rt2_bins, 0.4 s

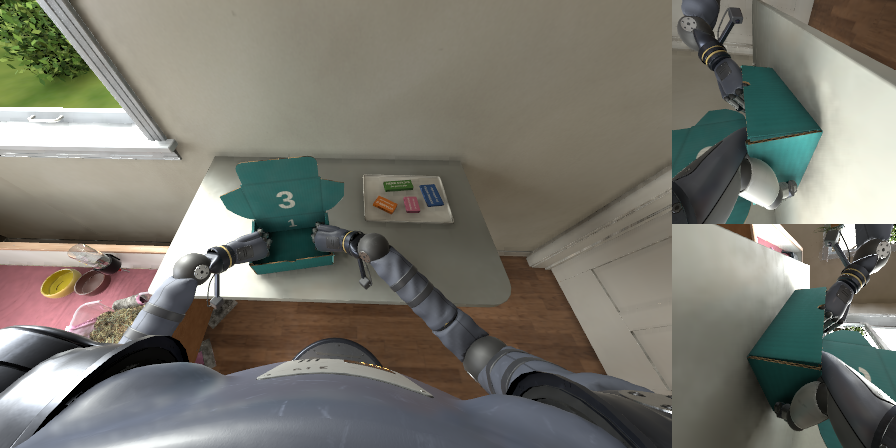R 476 64 874, 72 13 -68, -19 98 -1, 9, tips 10 31 124, 21 54 123, 4 57 124, -12 54 121, -27 58 109. L 432 263 874, 71 18 -68, -23 97 1, 8, tips 13 -26 125, 21 -49 125, 4 -49 125, -13 -48 122, -28 -49 109. Base. Head 5 56. Camera 116 3 1483, 55 5 -83, 8 -100 0

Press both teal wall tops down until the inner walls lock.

0 128 128 132 128 128 128 220 128 118 131 128 133 130 128 131 130 128 132 129 128 131 128 128 131 128 128 128 128 245 128 128 128 128 128 128 128 128 128 128 128 128 128 128 128 128 128 128 128 128
